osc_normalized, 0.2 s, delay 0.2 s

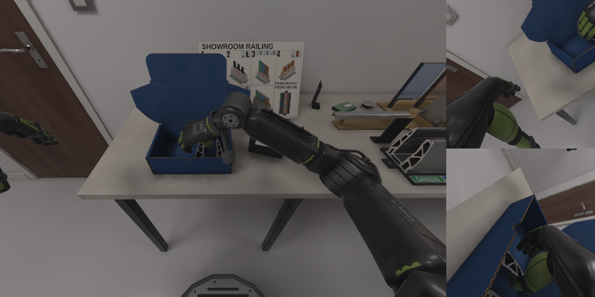R 496 81 50, 41 1 -91, -3 100 0, 45, tips 15 16 124, 21 77 125, 4 77 125, -12 77 122, -28 79 109. L 326 389 187, 0 0 -100, -100 0 0, 96, tips 15 12 123, 21 -106 124, 4 -106 125, -13 -107 122, -28 -104 102. Base. Head 0 45. Camera 103 2 445, 71 0 -71, 0 -100 0

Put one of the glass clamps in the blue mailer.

[-0.005, -0.083, 0.124, 0.047, 0.031, -0.184, 0.05, 0.000, 0.000, 0.000, 0.000, 0.000, 0.000, 0.000, 0.000, 0.000, 0.000, 0.000, 0.000, 0.000, 0.000, 0.000, 0.000, 0.000, 0.000, 0.000, 0.000, 0.000, -1.00, 0.000, 0.000, 0.000, 0.000, 0.000, 0.000, 0.000, 0.000, 0.000, 0.000, 0.000, 0.000, 0.000, 0.000, 0.000, 0.000, 0.000, 0.000, 0.000, 0.000]
